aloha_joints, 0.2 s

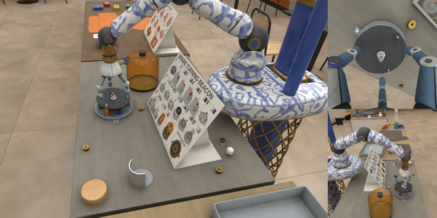R joints 25 57 23 73 -23 54 -96, 623 -118 104, 1 1 -100, -12 99 1, 109, tips 0 -63 147, 54 31 147, -55 32 147. Torso joints 582. Base. Camera 635 848 722, -20 -77 -60, -97 23 4
[0.437, 0.998, 0.395, 1.272, -0.397, 0.943, -1.669, 0.77, 0.000, -0.063, 0.147, 0.054, 0.031, 0.147, -0.055, 0.032, 0.147, 0.582, 0.000, 0.000, 0.000]

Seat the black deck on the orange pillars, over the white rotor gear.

[0.436, 1.006, 0.393, 1.271, -0.399, 0.937, -1.668, 0.77, 0.000, -0.064, 0.147, 0.054, 0.031, 0.147, -0.055, 0.032, 0.147, 0.582, 0.000, 0.000, 0.000]
